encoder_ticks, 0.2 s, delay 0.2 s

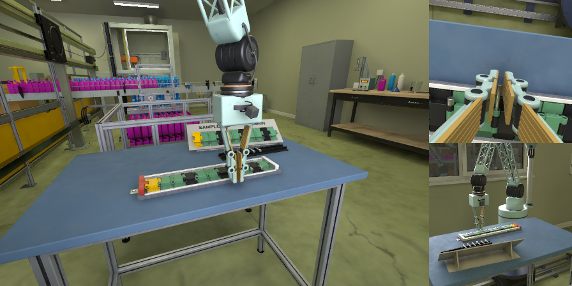R joints 58 28 120 0 31 -57, 363 -535 39, 0 0 -100, 1 100 0, 9. Torso joints 27. Camera -152 -304 324, 91 -29 -31, -31 -95 -3
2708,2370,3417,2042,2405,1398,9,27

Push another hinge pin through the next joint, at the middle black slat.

2683,2381,3395,2047,2416,1417,0,27
